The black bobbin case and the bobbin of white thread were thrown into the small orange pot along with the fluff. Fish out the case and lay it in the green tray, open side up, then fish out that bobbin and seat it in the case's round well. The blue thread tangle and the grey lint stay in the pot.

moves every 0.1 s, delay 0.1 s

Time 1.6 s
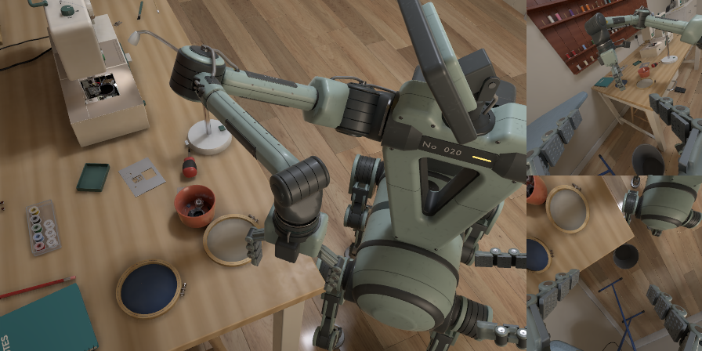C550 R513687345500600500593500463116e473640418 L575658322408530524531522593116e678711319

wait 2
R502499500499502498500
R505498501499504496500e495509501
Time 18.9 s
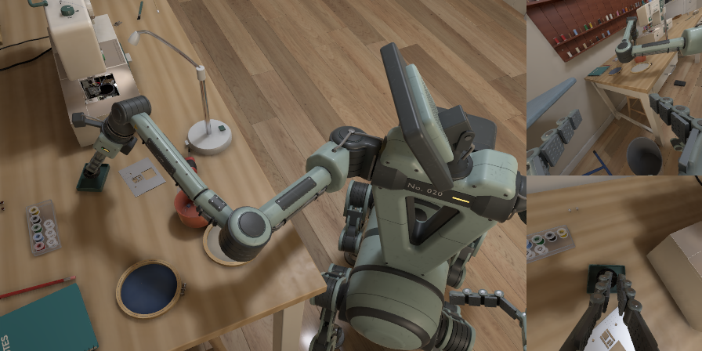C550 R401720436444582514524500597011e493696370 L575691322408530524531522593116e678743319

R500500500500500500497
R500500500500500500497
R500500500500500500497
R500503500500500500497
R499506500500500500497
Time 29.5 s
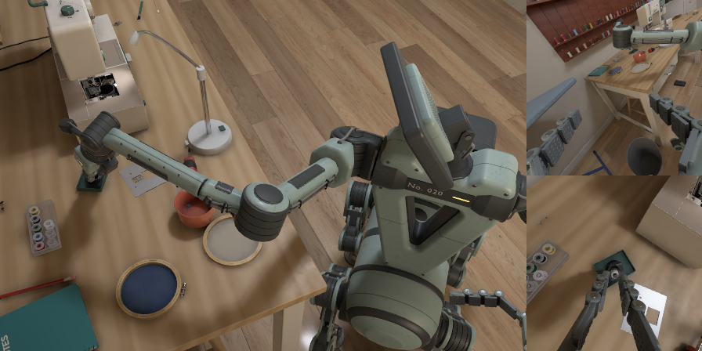C550 R402720429465587534569500572020e499679371 L575691322408530524531522593116e678743319

R497507502
R500505500
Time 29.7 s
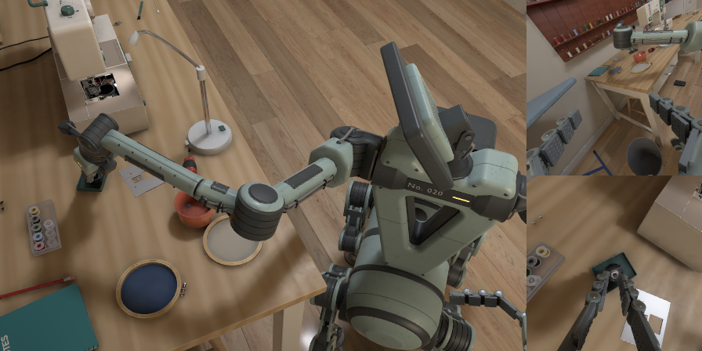C550 R402722430465587534569500572020e498679371 L575691322408530524531522593116e678743319

R501505500
R501503499
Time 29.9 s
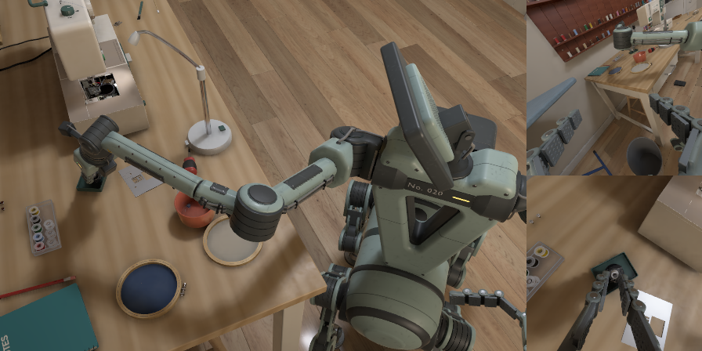C550 R402723430465587534569500572020e499680371 L575691322408530524531522593116e678743319

R501501498
R502500498
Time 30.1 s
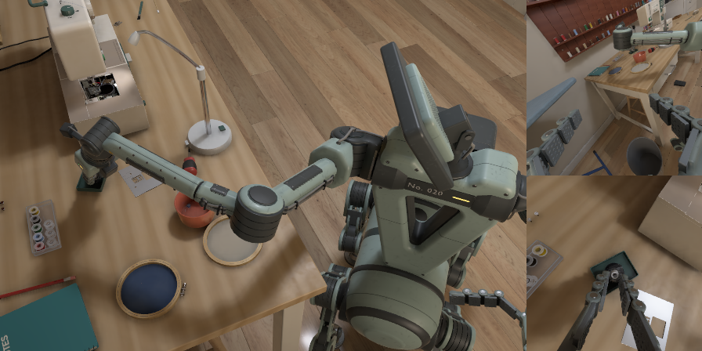C550 R402723430465587534569500572020e499680371 L575691322408530524531522593116e678743319

R502500498499500499500
R501499499495500494500
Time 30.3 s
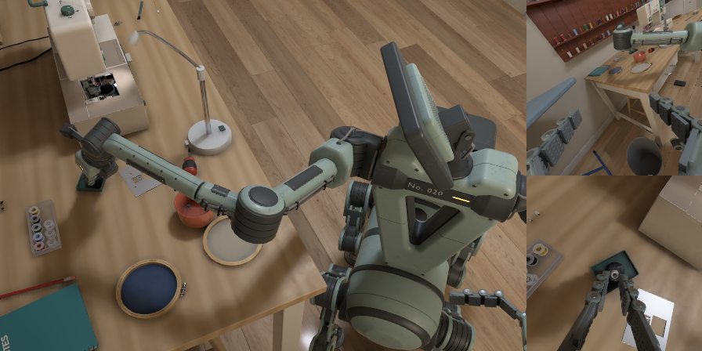C550 R402723429465587534569500572020e499680370 L575691322408530524531522593116e678743319

R499499501490500489500
R497500503487500487500
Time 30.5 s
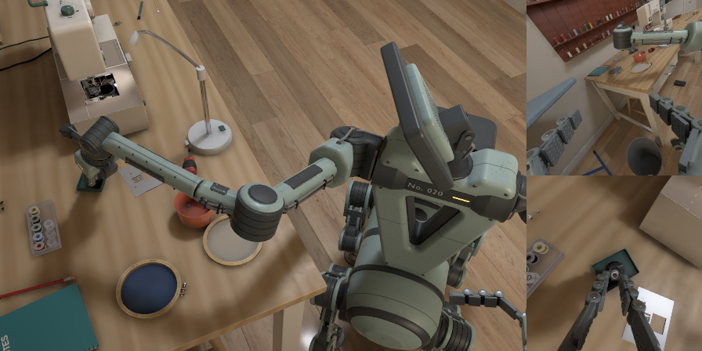C550 R402723429470591529569499572020e495676376 L575691322408530524531522593116e678743319

R497500503487500487500
R498500503488500488500
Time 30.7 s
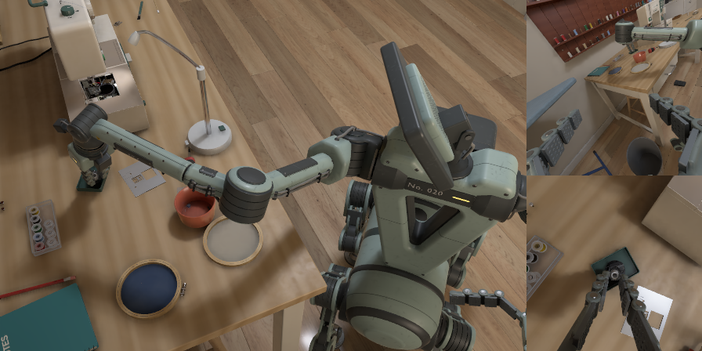C550 R402723430480596520569499572020e489673384 L575691322408529524531522593116e678743319

R498501503490500490500
R498503502493500493500
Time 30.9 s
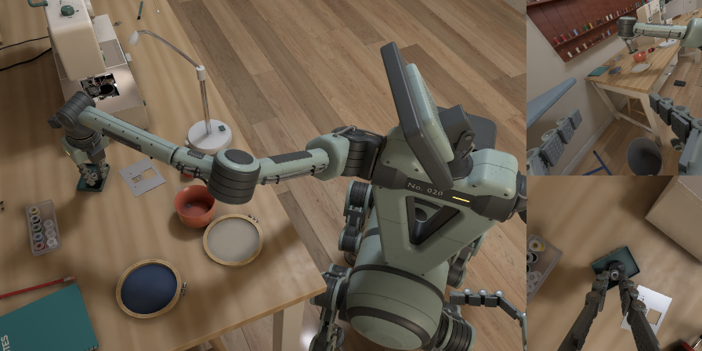C550 R401723430489599512569499572020e485671391 L575691322408529524531522593116e678743319

R499503500495500495500
hold
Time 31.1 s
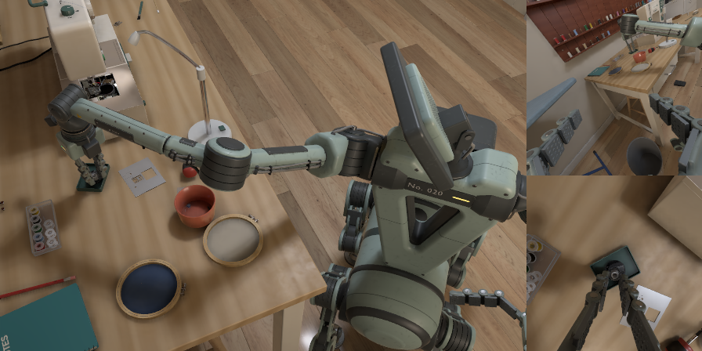C550 R401724431494600507569499572020e483671395 L575691322408529524531522593116e678743319

R500500500499500500500
hold
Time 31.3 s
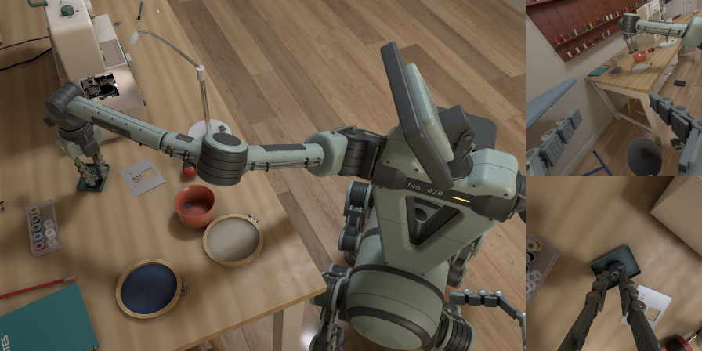C550 R401724430495600505569499572020e482671395 L575691322408530524531522593116e678743319

hold
R500500500500500500510
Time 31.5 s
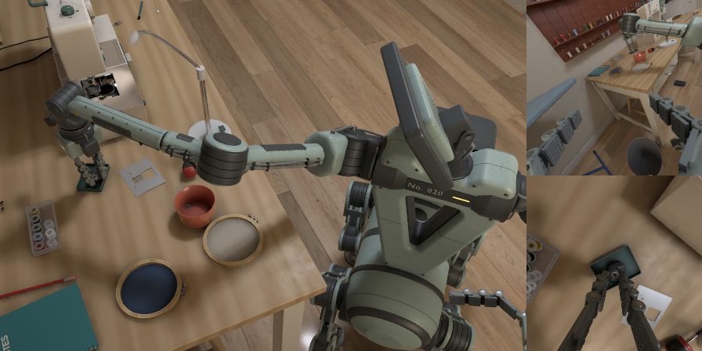C550 R401724430495600505569500572020e482671395 L575691322408530524531522593116e678743319

R500500500500500500508
hold
hold
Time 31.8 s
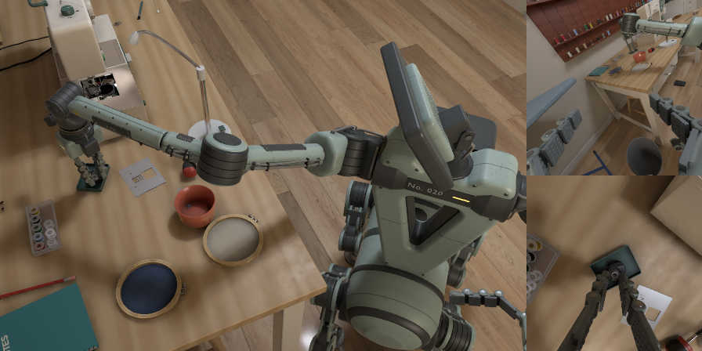C550 R401724430495600505569500572023e482671395 L575691322408530524531522593116e678743319

hold
hold
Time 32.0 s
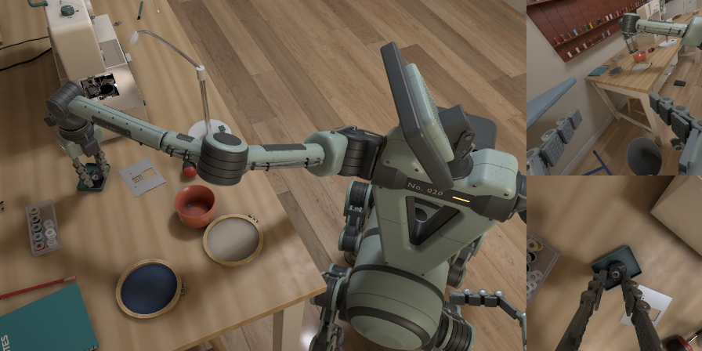C550 R401724430495600505569500572030e482671395 L575691322408530524531522593116e678743319

R500499500
R500497500
R500492500501500501500
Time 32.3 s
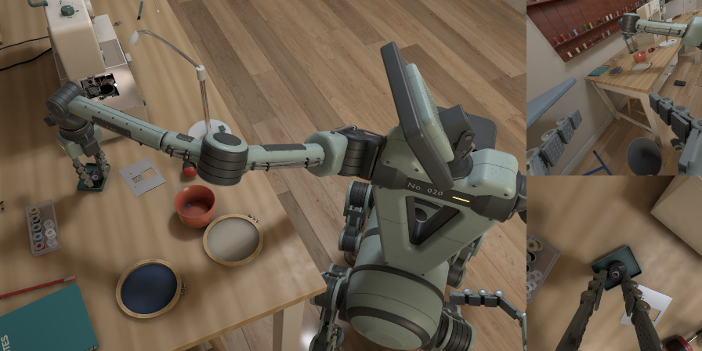C550 R401723430495600505569500572028e483671395 L575691322408530524531522593116e678743319

R502486498502500502500
R505478495505500505532
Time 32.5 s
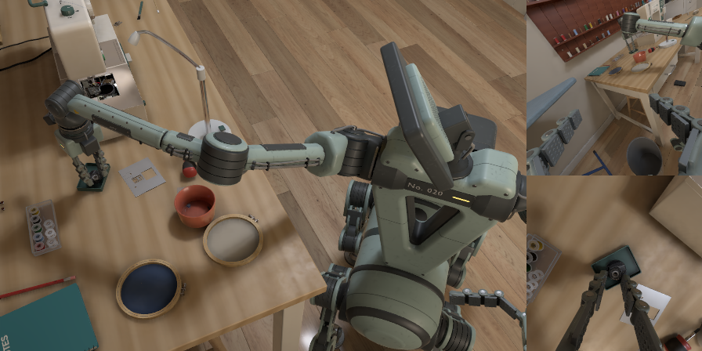C550 R401721430494600506569500572028e484670394 L575691322408530524531522593116e678743319

R508471492509500510500
R511466489514500514500
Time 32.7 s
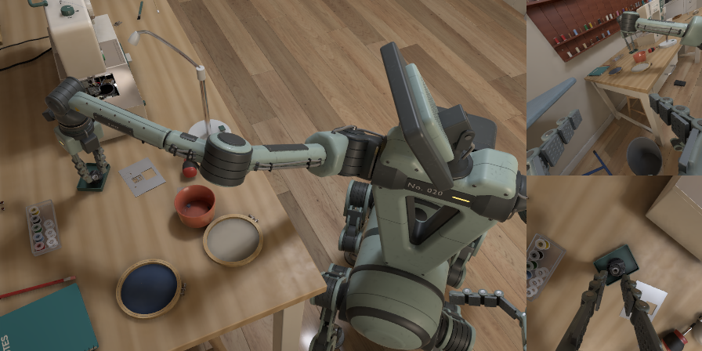C550 R402716429489599511569500572028e489668388 L575691322408530524531522593116e678743319

R514463486518500518500
R514465486518500518500
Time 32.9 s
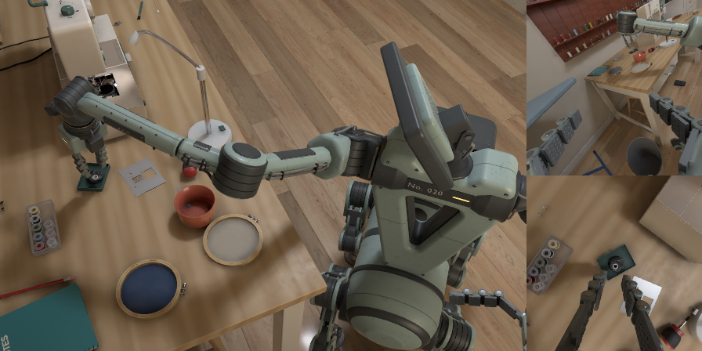C550 R405708427477595522569500572040e498669377 L575691322408530524531522593116e678743319

R513470488516500515500
R510479491512501511500
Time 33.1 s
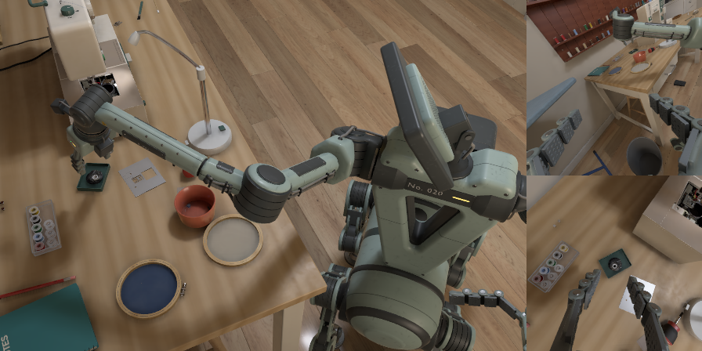C550 R408700423464587534569500572060e507673369 L575691322408530524531522593116e678743319

R506486493508501508500
R503492497504500505500
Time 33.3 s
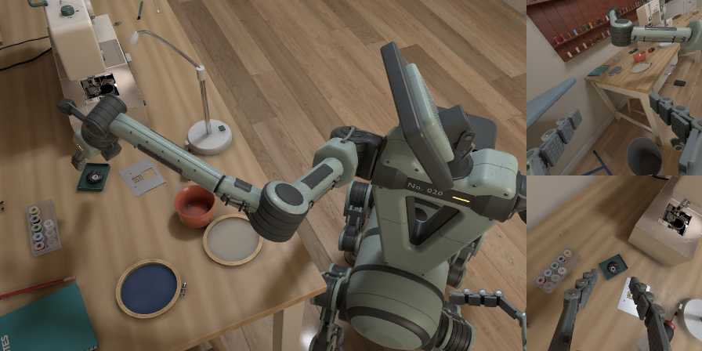C550 R410696421458581541569500572060e511676365 L575691322408530524531522593116e678743319

Re505499498
R500500500501500500500
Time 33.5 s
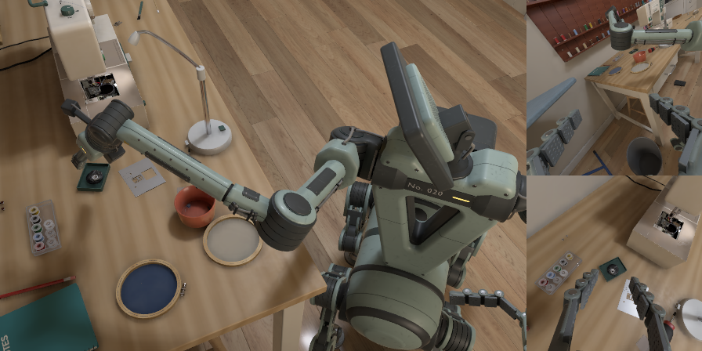C550 R411695421455579543569501572060e512676364 L575691322408530524531522593116e678743319

hold
hold
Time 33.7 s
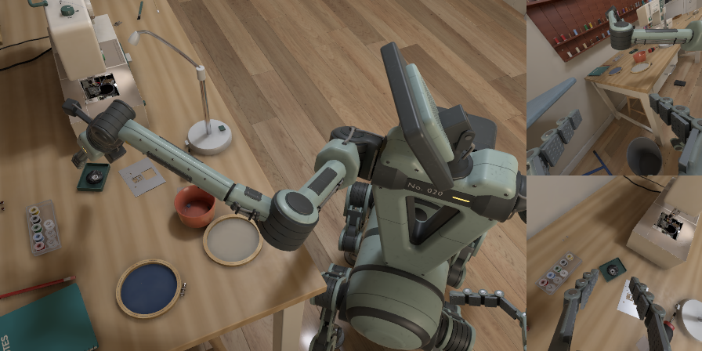C550 R411695421455578543569500572060e512676364 L575691322408530524531522593116e678743319

R500500500
hold
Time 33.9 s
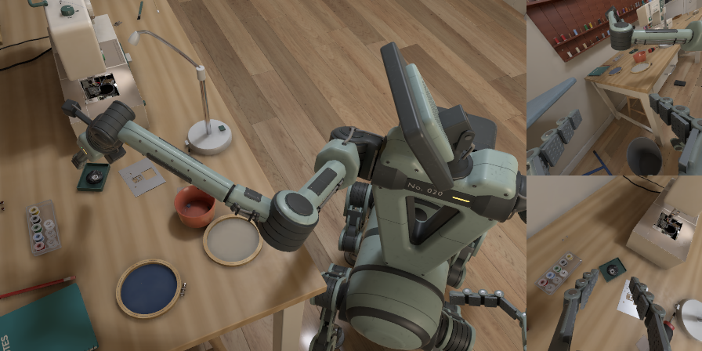C550 R411695421455578543569500572060e512676364 L575691322408530524531522593116e678743319

hold
hold
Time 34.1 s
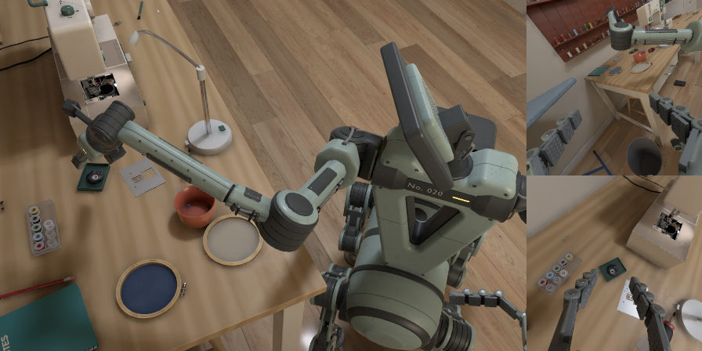C550 R411695421455578543569500572060e512676364 L575691322408530524531522593116e678743319

hold
hold
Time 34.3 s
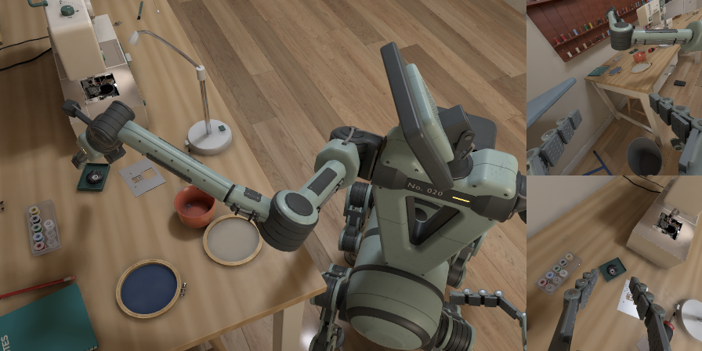C550 R411695421455578543569500572060e512676364 L575691322408530524531522593116e678743319

hold
hold
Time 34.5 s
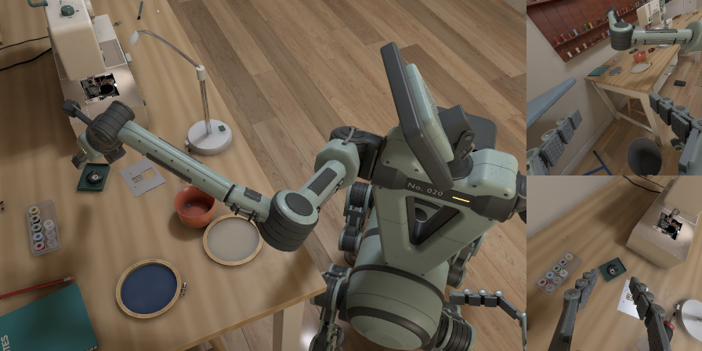C550 R411695421455578543569500572060e512676364 L575691322408530524531522593116e678743319

done
